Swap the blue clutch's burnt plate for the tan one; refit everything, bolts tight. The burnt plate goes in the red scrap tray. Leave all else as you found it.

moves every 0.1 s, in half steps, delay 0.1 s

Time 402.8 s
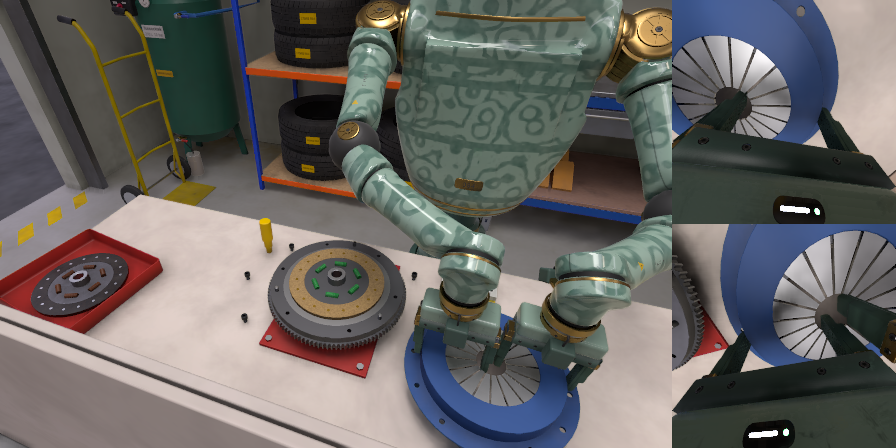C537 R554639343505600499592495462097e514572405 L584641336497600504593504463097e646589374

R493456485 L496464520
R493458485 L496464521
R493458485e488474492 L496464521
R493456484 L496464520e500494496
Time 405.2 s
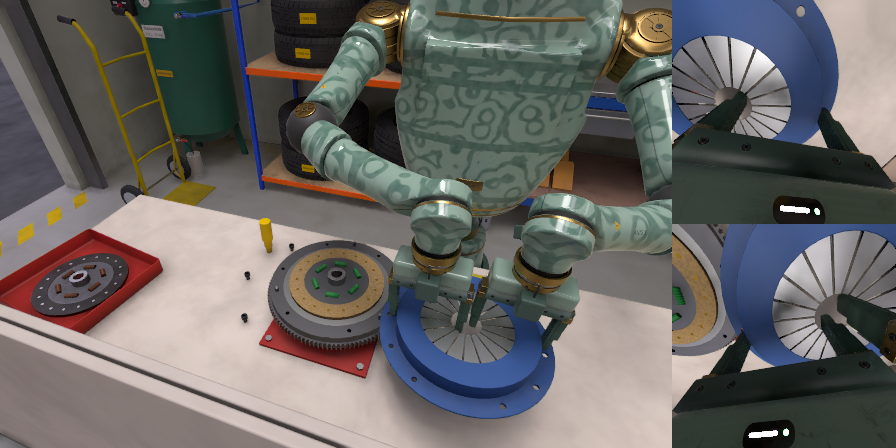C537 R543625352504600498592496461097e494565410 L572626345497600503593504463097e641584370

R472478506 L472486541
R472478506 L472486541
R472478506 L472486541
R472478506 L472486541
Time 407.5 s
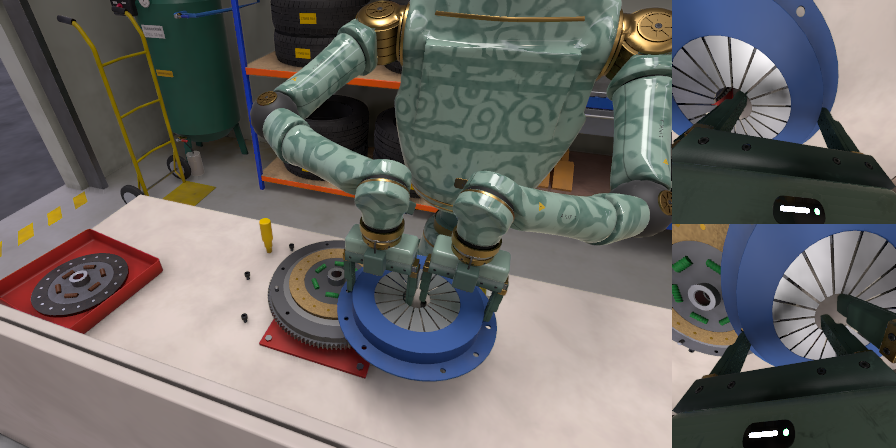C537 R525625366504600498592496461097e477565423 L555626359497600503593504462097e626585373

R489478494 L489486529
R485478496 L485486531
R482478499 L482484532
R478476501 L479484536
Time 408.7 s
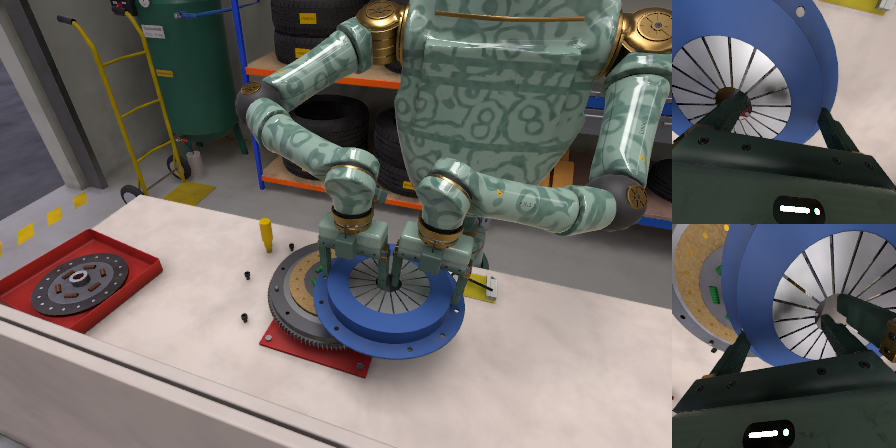C537 R514625375504600497592495461097e468563434 L543626369496600502592504462097e617584376

R473476508 L472486541505512502500
R473476508 L472484541e472496515
R475478507 L474484540
R475478507 L474486540
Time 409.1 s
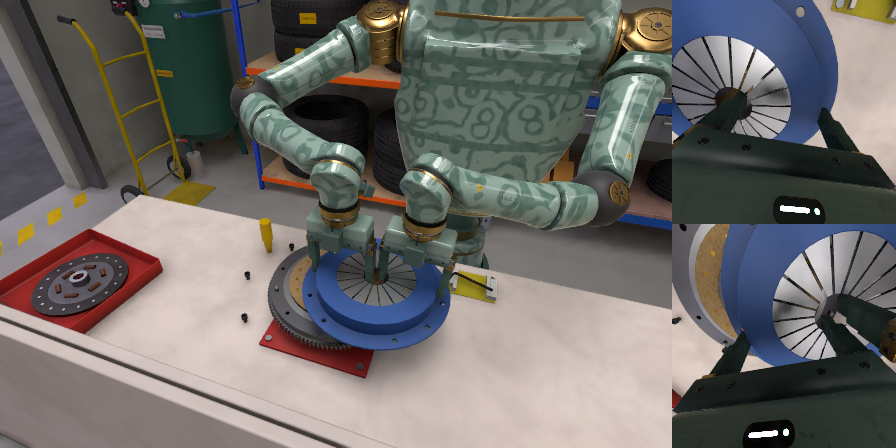C537 R508625379504600497592495461097e464563440 L538626373496600503592504462097e612584379

R475478507 L474486540
R475478507 L474484540
R475478509 L474484540
R474476510 L472484541
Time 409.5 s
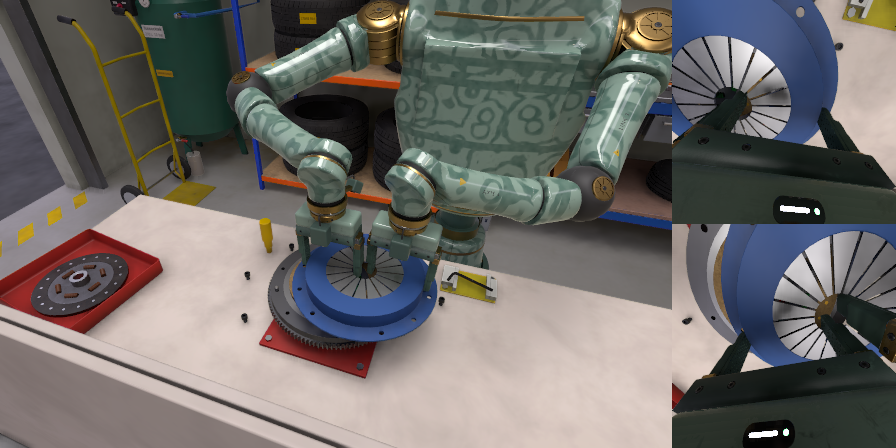C537 R503625384504600497592495460097e461562445 L532626377497600503592504462097e607583381

R474476510 L472484541
R475478507 L474486540
R476480506 L476486539
R476480506 L476488539
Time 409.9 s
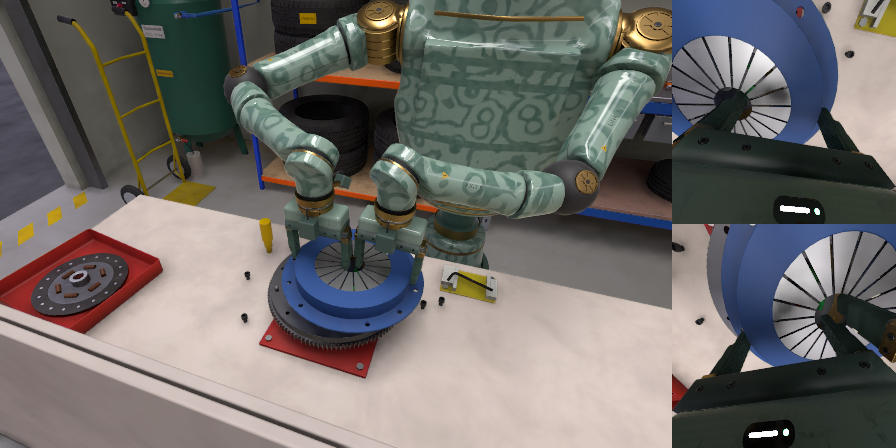C537 R497626388504600497592495460097e459560451 L527626382496600503592504462097e602582384

R477480508 L476488539
R477484508 L478492538
R480488505 L479494536
R485490500 L483498532
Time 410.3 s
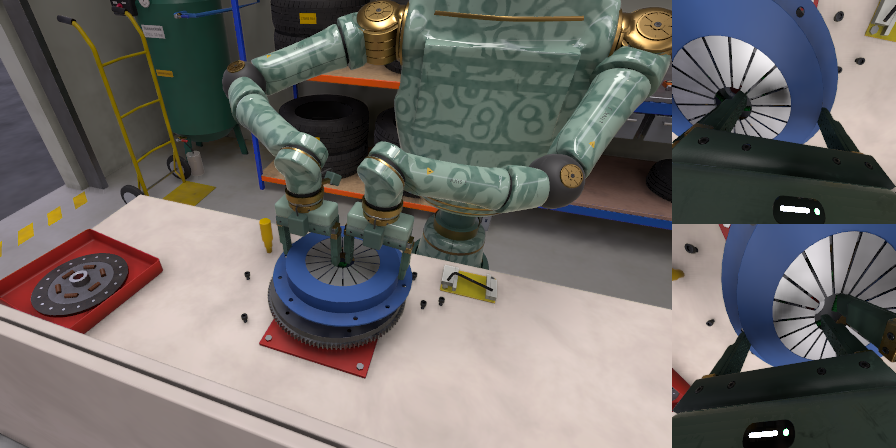C537 R493627392504600497592495460097e457559457 L522628386496600503592504461097e597580387

R488492497 L486498528
R493492494 L492498526
R494492492 L495498522
R498490490 L496496521
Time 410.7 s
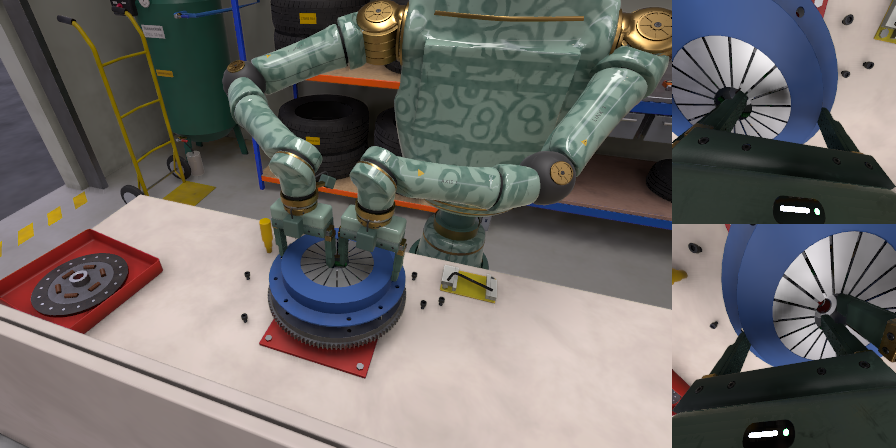C537 R491630394504600497591495460097e457560459 L520630387496600503592504461097e595580390

R499486487 L498494521
R499482487 L499490518
R501480487
hold
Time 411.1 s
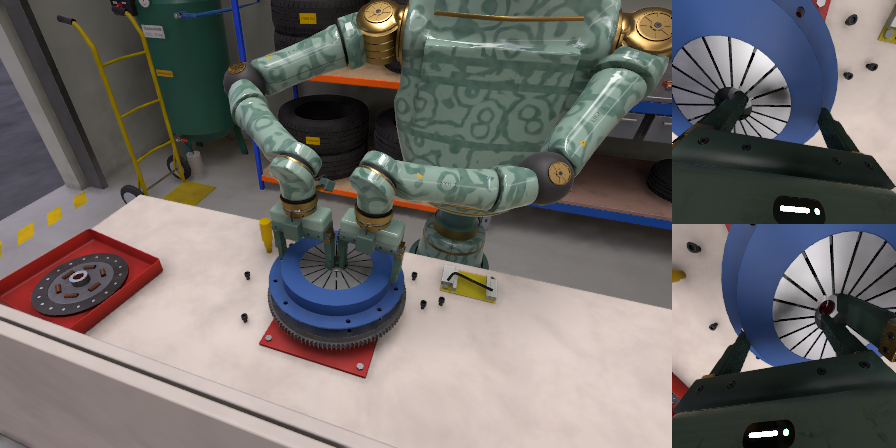C537 R490631394504600497591496460097e457560459 L520632388496600503592505461097e595581391

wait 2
R500482485492508501500 L500488520503508503500
R499484483492506501500 L500492520503506503500
R499486483 L500492520
R498484486 L497490519
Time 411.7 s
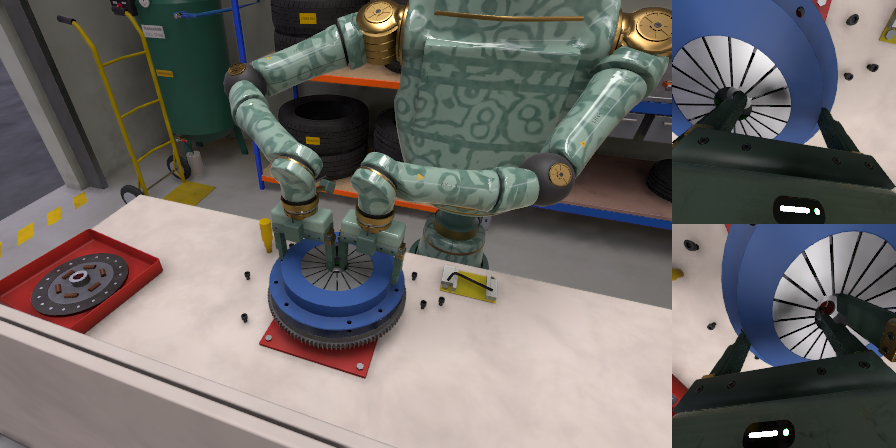C537 R490632393503600497592496461097e457561459 L520633388496600502592505462097e595582391

R498484486 L498490521504510500500
R498484486 L498490521
R499486487 L500492520
R499486487 L500492520
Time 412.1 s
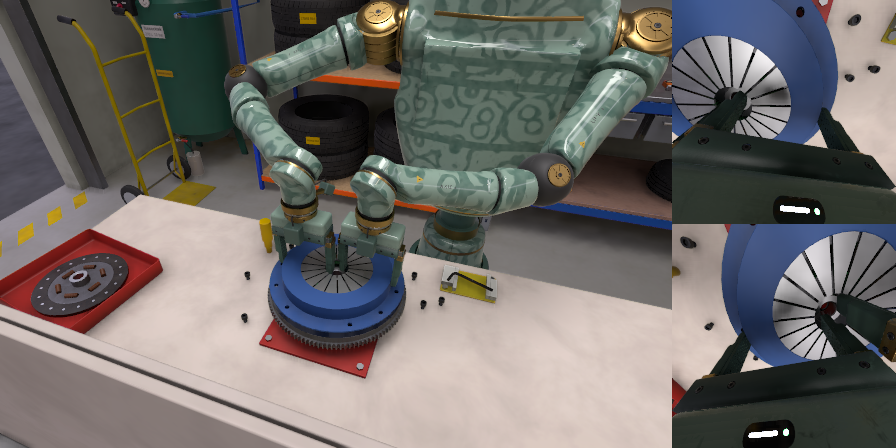C537 R490634393504600497592495462097e457562459 L520634388496600502593505463097e595582391

R499486487 L500492520
R498486486 L497494519
R498488486 L497494519
R498488486 L500494520
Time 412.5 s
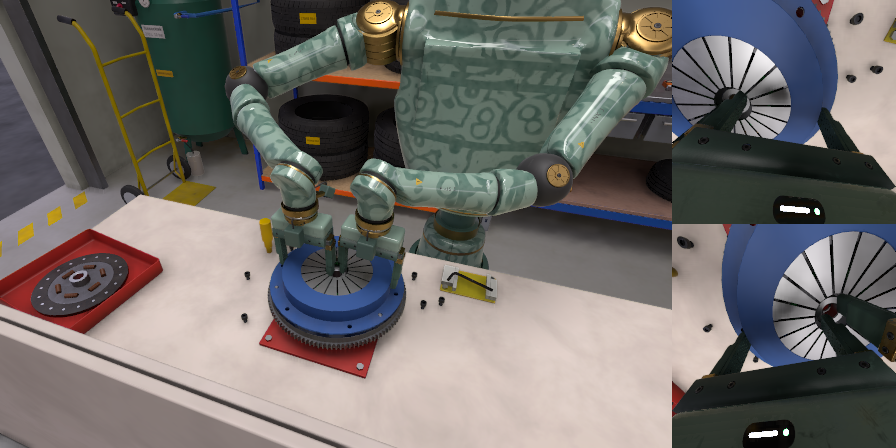C537 R490635393504600497592496461097e458562459 L520636388496600502593505462097e595582392

R499486487 L500494520
R499488487 L500496520
R499490487
L500496520
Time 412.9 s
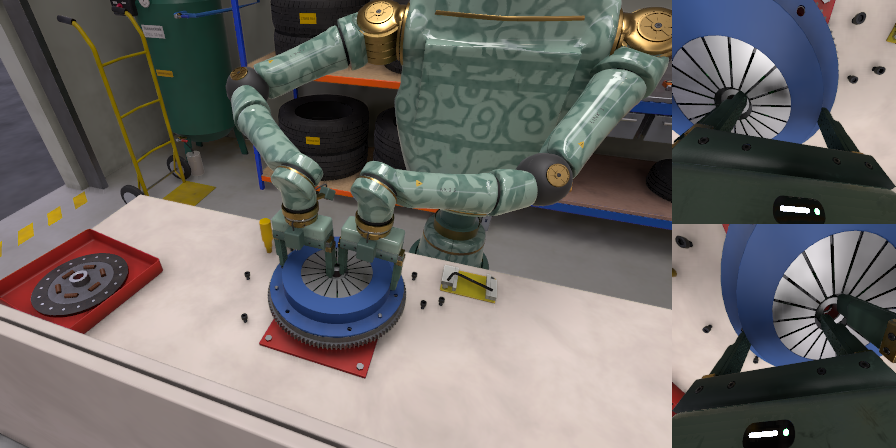C537 R490636393503600497592496461097e458563458 L520637388496600502593505463097e595582392

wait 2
R499490494495504498500 L499496512504506500500
R500490500496500500510 L498496505503502501510
R501490502496500500507 L499496503503500501507
hold
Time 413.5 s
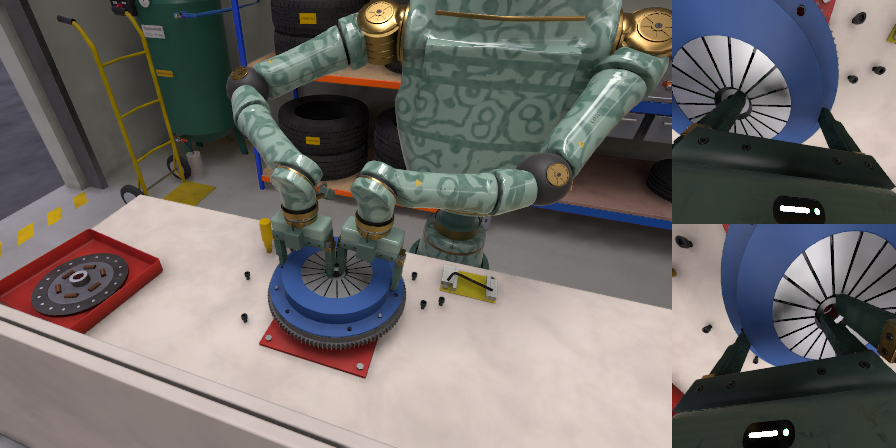C537 R490636393503600497592496462104e458563459 L520637388495600502593505463105e595582392

hold
R505492502499500498500 L498496501
R506472508501496497500 L498476495498498501500
R513454518503486497500 L503454488496492502500
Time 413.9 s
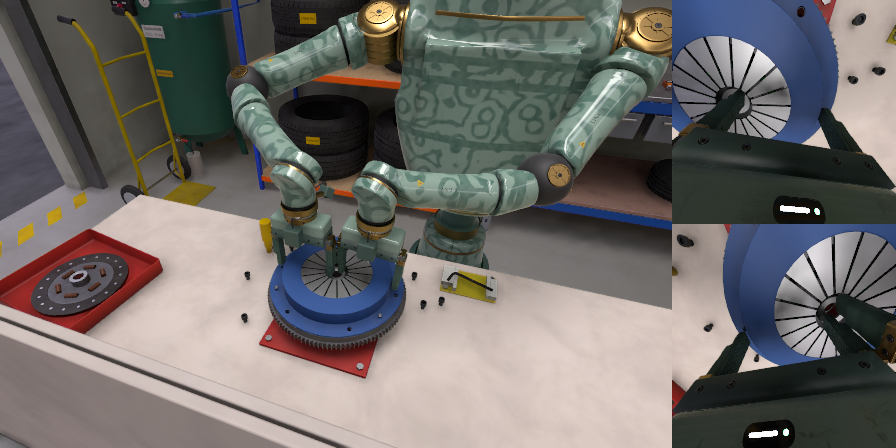C537 R490635393503600496592496461103e457562459 L520636388495600503593506463103e595582391

R538454540502460499500 L538450483497486499500
R563468562502434504460 L578460478499482498460
R579486574501418506460 L608478476499480498460
R581500578501414506466 L622492474500478496460
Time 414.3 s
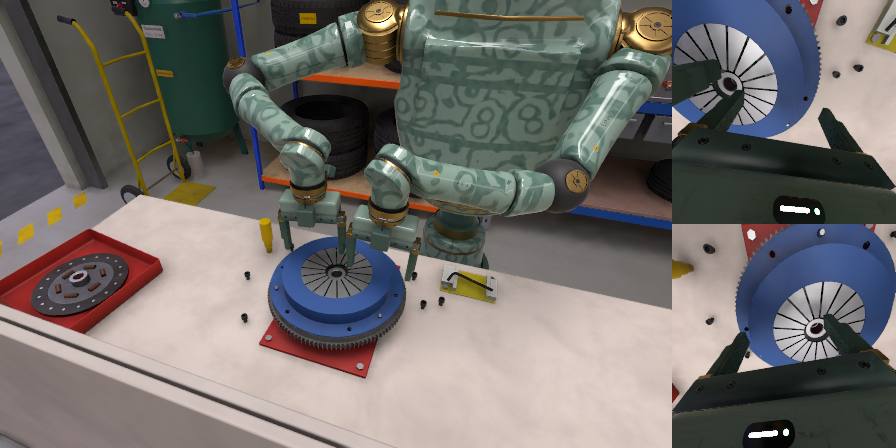C537 R497627401504600498599496488093e456559463 L527628384494600501596506471103e603584386

R566506565502426505500 L626500472502478495460e610522457
R547506547503446503500 L626500472502478495463e613514463
R527504525503472501500 L626502472500476496500e617506468
L626502472500476496500e618498474
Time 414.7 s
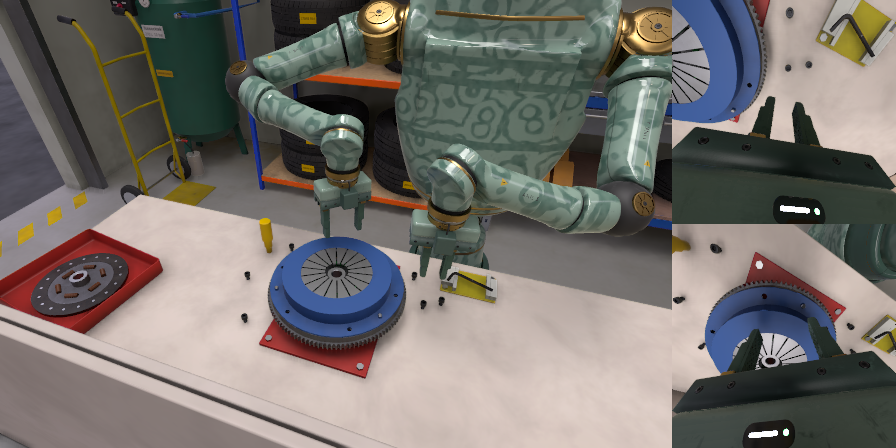C537 R510628415500600499592500540064e456561464 L553627379496600500599504487026e626589377

L626500472502476495500e619494482
L626500474502476495500e619490493
L624502473500478496500e619486502
L618502476501478497500e614482510
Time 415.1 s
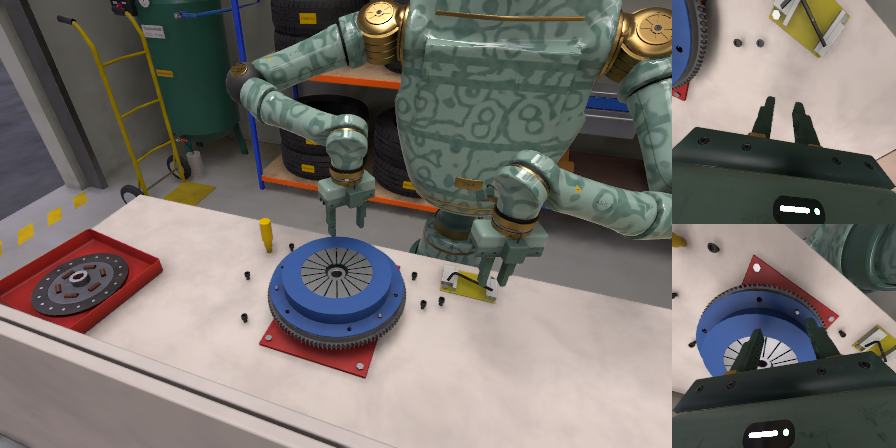C537 R511628416500600500590500543059e457562463 L579627373498600500600502504026e651588374

L596500479501482497500e592484514
L570500486501488497500e563486513
L536500493501494497500
hold
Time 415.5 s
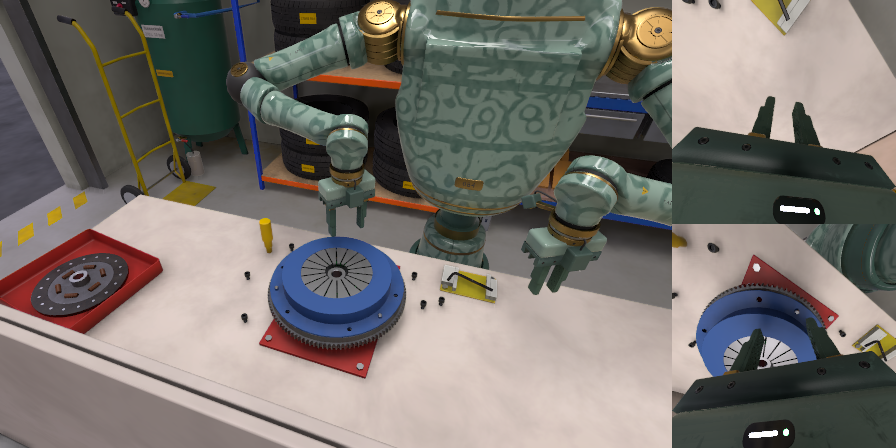C537 R511628416500600500590500543059e457562463 L600628369499600500599501517026e671585377

L502498499
hold
hold
L501500502 B500495500
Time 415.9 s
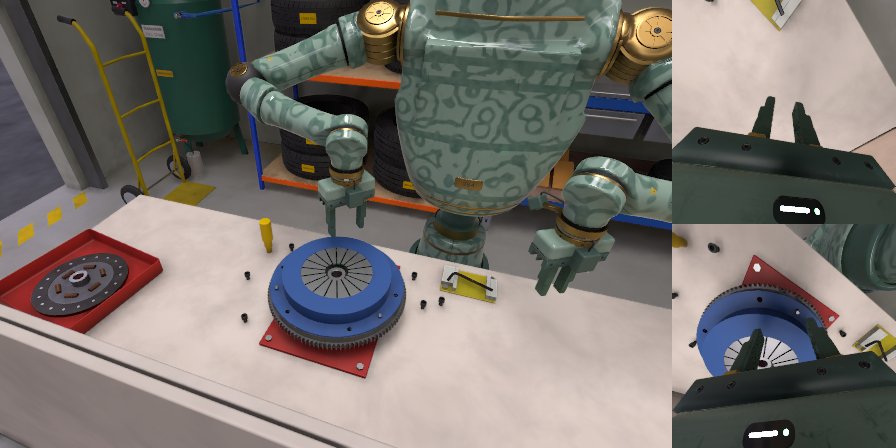C537 R511628416500600500590500543059e457562463 L601627368500600500598500517026e672585377

B500485500
B501475500
B501466500
B501458499
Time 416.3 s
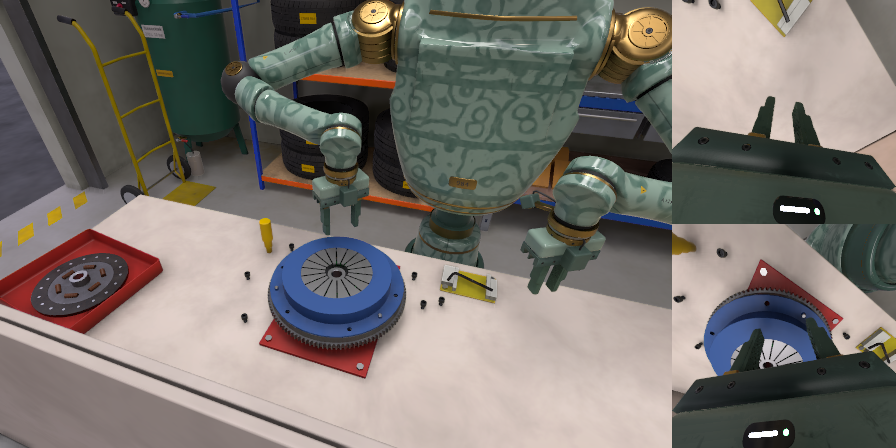C537 R506628418500600500590500543059e451562465 L597628370500600500598500517026e667585379

B501452499
B501450500
B501449500
B501450500
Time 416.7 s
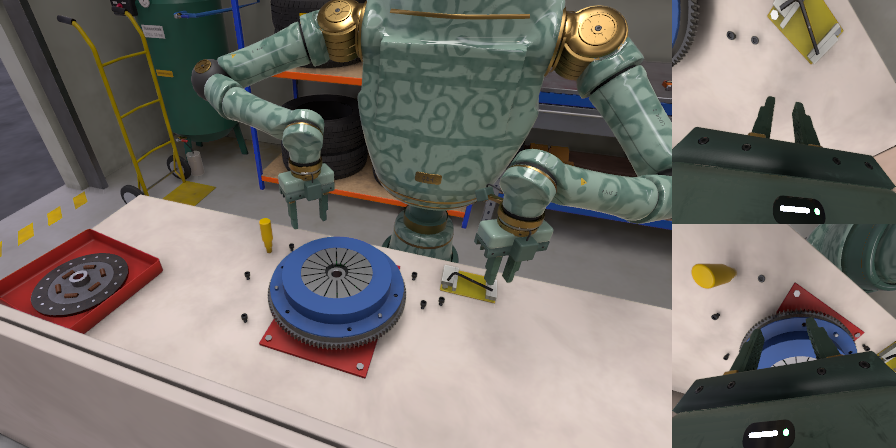C537 R487628424500600500590500543059e433562471 L577628376500600500598500517026e649585385

B501453500
B500459500
B500467499
B501477499
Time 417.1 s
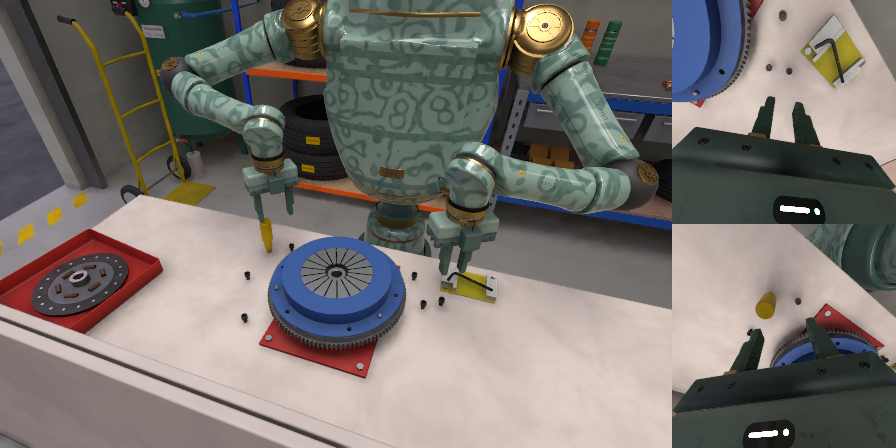C537 R468628431500600500590500543059e414562478 L558627383500600500598500517026e630585391

B501487500
hold
hold
hold
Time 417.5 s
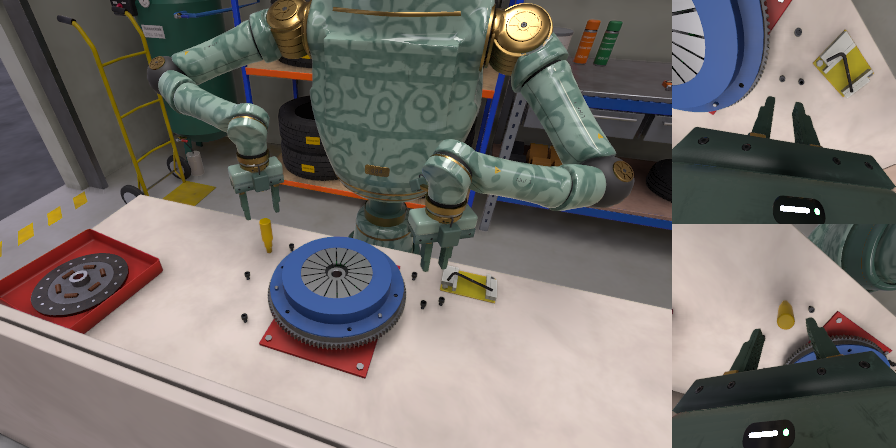C537 R462628432500600500590500543059e407562480 L552628385500600500599500517026e623585393

hold
hold
R499524503 L500520500
R500546504 L500544500
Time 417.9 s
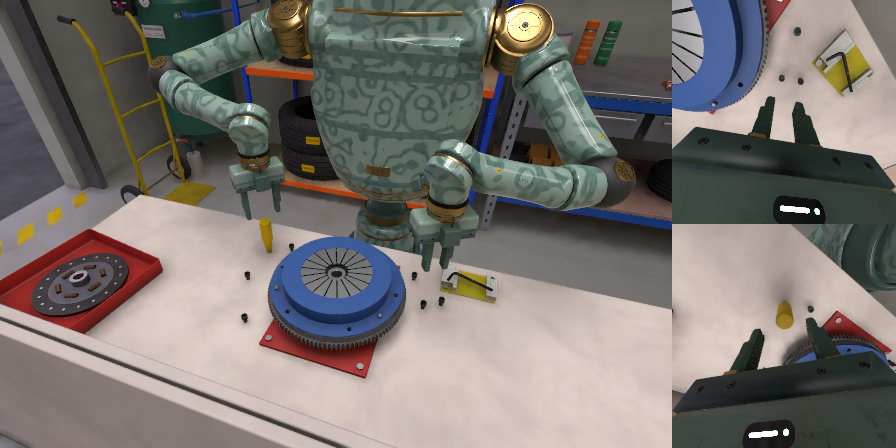C537 R462628433500600500590500543059e408562480 L552627385500600500599500517026e623585393

R501554506 L500570500
R499550503500500500480 L497584499
R498530501 L498574501
R500510500500500500460 L500552500e496528530
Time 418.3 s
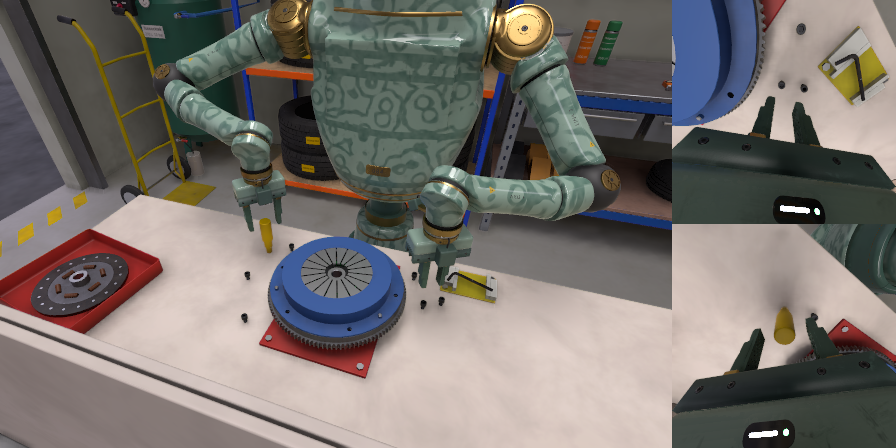C537 R462638433500600500591500542045e409566480 L552641385500600501598500517026e622592399

R500500500498500501460 L500526500
L500510500
hold
R503494501
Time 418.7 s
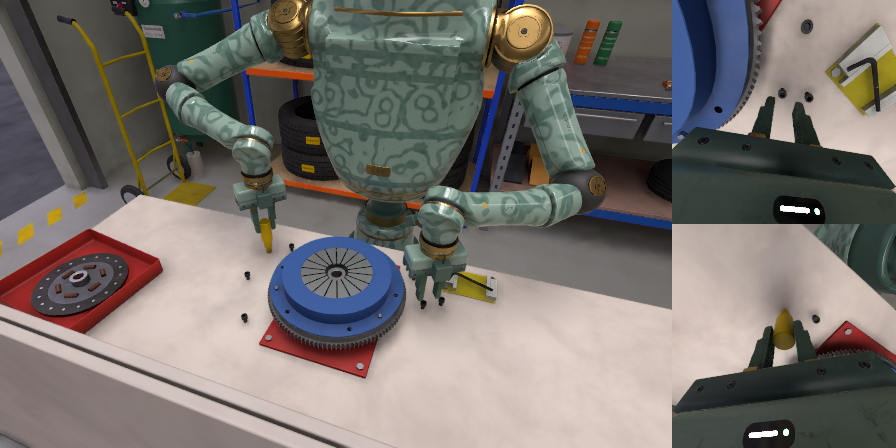C537 R462640433500600500591500542026e409567481 L552648385500600500598500517026e622596403

R504474498
R508450492 L501498502
R527428473
R546418451502500499500
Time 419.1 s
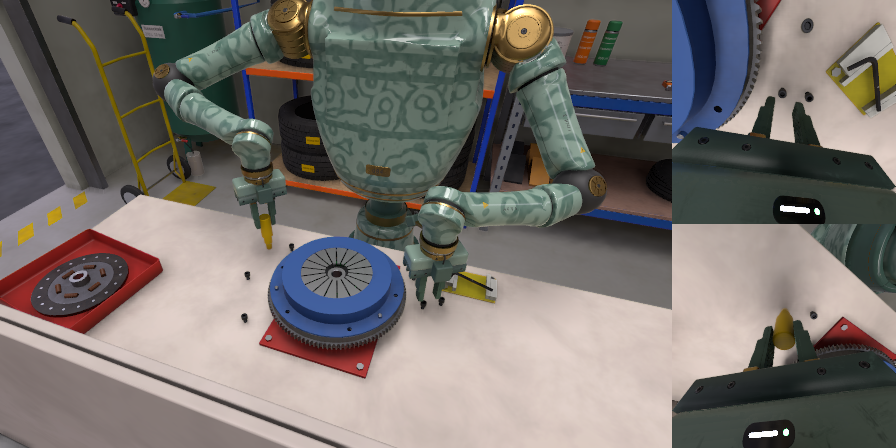C537 R463634432500600499591500542026e409565480 L552648385500600500598500517026e622596403

R560416438
R564420432
R569430428
R573444424
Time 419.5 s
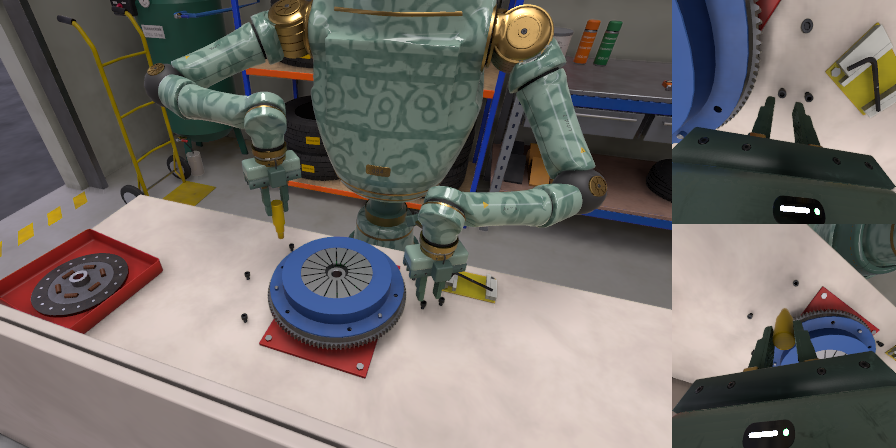C537 R474617421500600500590500543026e413561460 L552648385500600500598500517026e622596403

R580468418
R583488415
R584498414
R579502417
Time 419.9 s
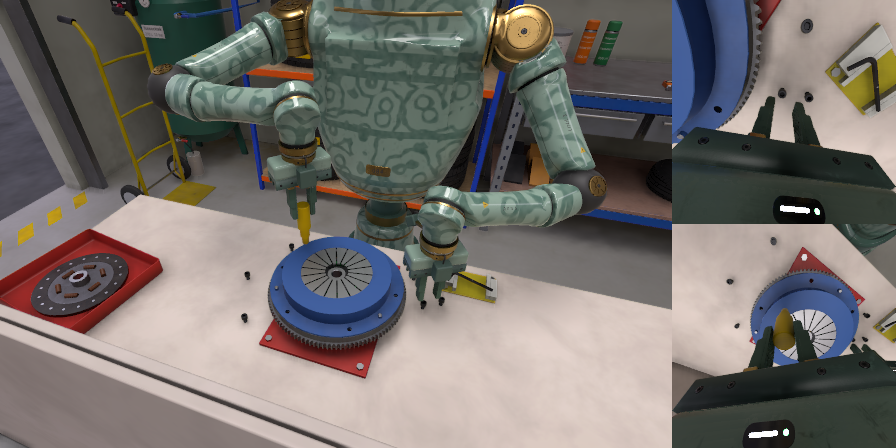C537 R491609404500600501590500543026e427557438 L552648385500600500598500517026e622596403

R561510436
R540518458e546522475
R520514480
hold
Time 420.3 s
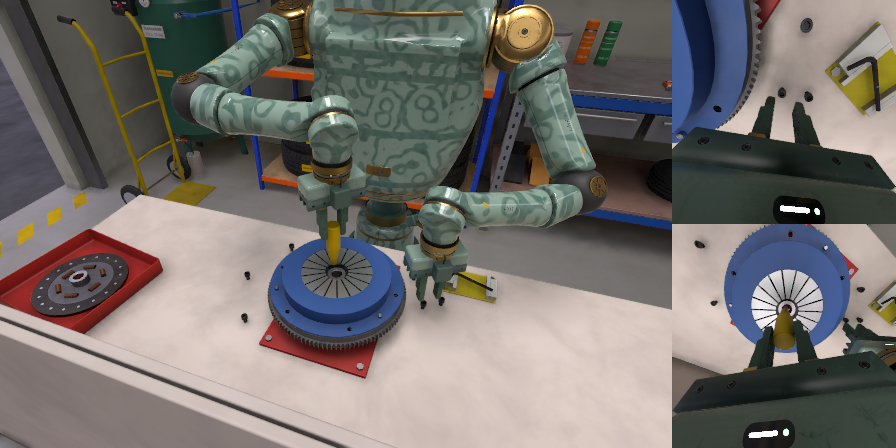C537 R505611390500600501590500543026e441558426 L552648384500600500598500517026e622596403

R498502501
hold
hold
hold
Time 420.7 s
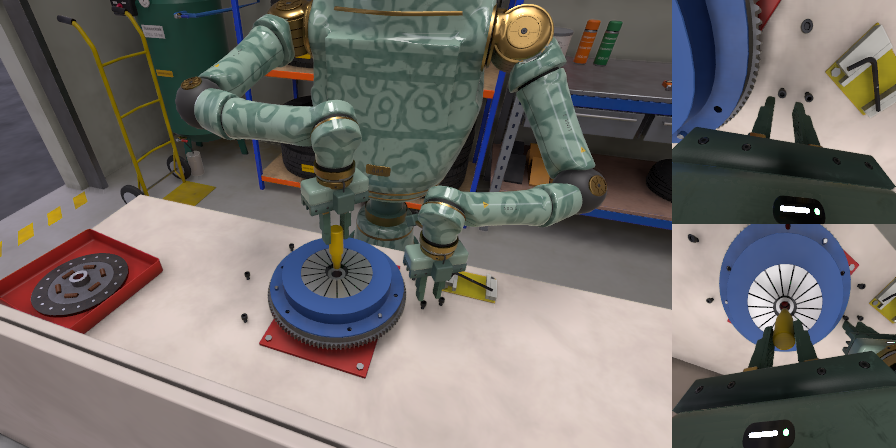C537 R505612390500600500590500543026e442559426 L552648385500600500598500517026e622596403

R502512504
R504526505
R503532503
R501530502498500501500
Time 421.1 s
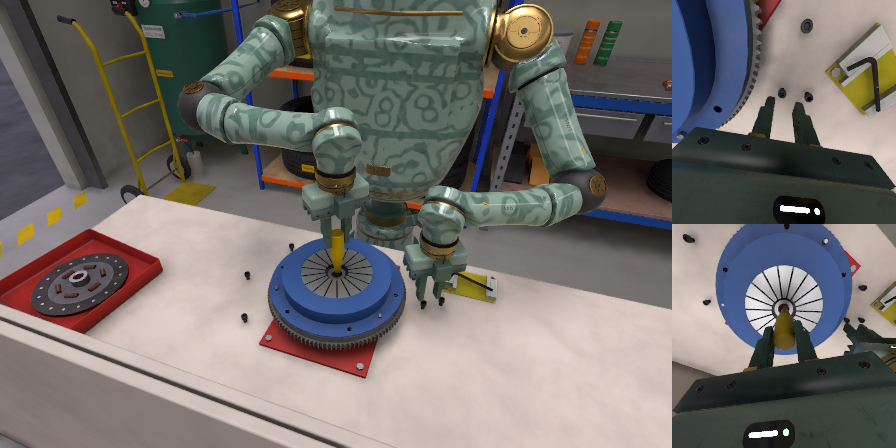C537 R506616390500600500590500543026e443561426 L552648385500600500598500517026e622596403

R498528501
R498528501
R501524502
R501520502
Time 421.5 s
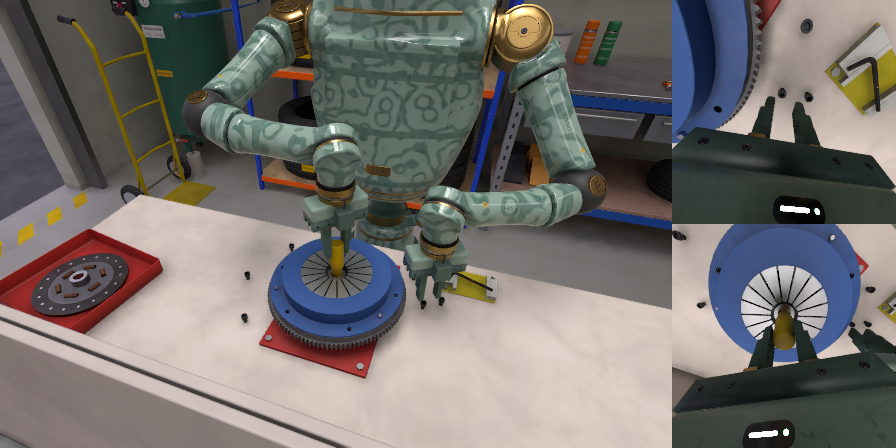C537 R506622390500600500590500543026e443565428 L552648385500600500598500517026e622596403

R501518502
R500522500
R502514499
hold
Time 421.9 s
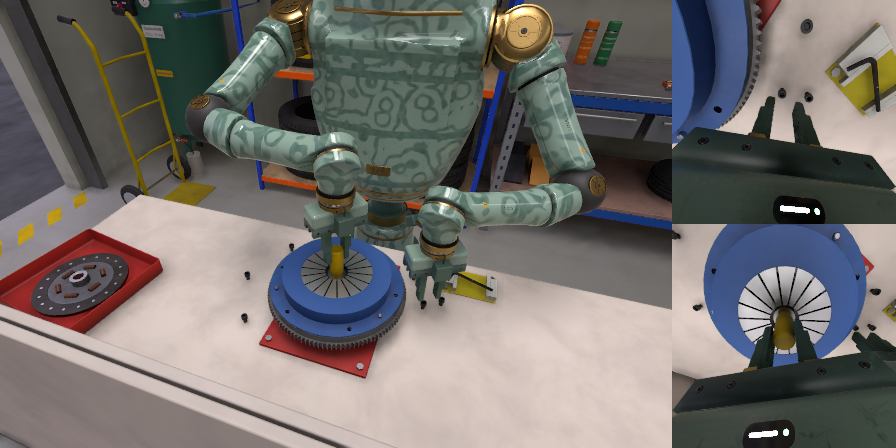C537 R506625390500600500590500543026e444568429 L552648385500600500598500517026e622596403

hold
R500506500
R500512500
R500518500
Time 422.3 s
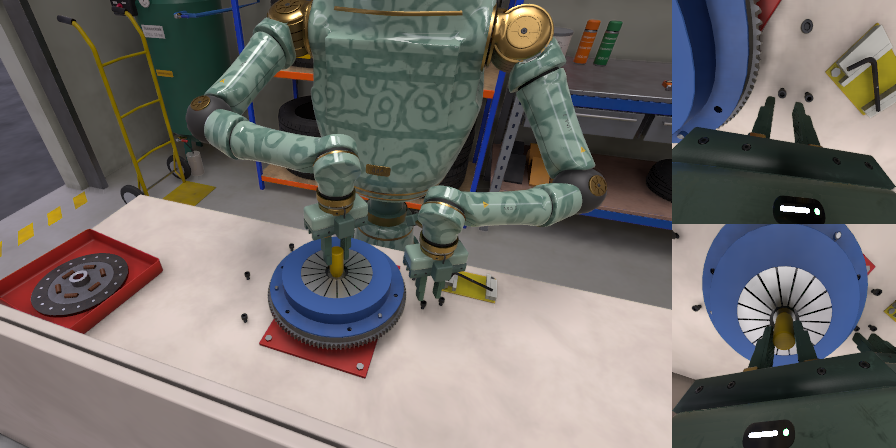C537 R506626390500600500590500543026e444568429 L552648385500600500598500517026e622596403

R500518500
hold
hold
hold
R500504500
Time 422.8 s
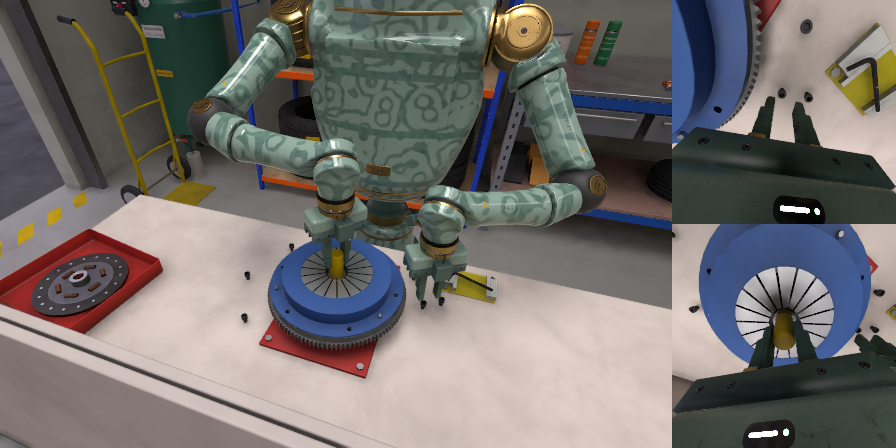C537 R506628390500600500590500543026e444570429 L552648385500600500598500517026e622596403

R500500500500500500533
R500498500
hold
hold
R501494502
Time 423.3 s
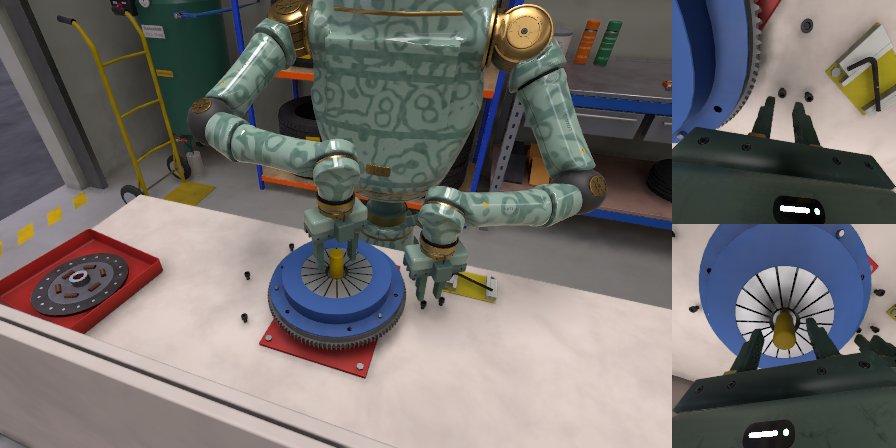C537 R506628390500600500590500543059e444570429 L552648385500600500598500517026e622596403

R500472500
R497450503500502500500e489474494
R484440527500506500500
R466450557500510500466
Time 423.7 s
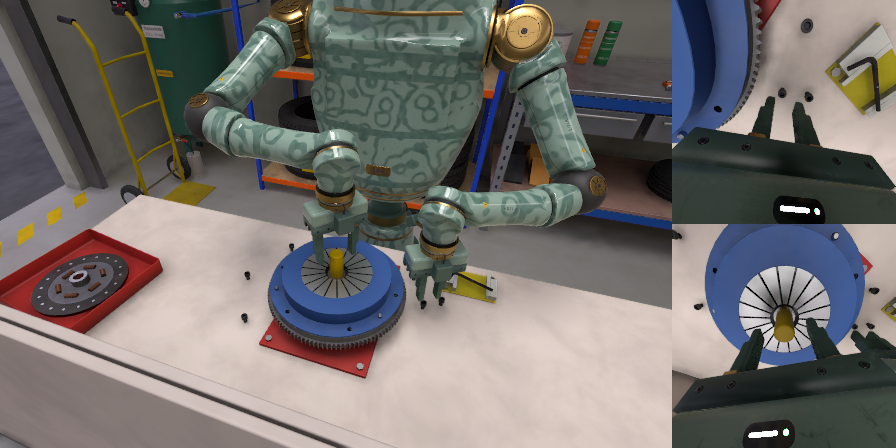C537 R505622390500600499591500542059e443566428 L552648384500600500598500517026e622596403

R451484581502514499500
R442522596502516499500
R440546601502516499500
R440554601503516501500e439534593
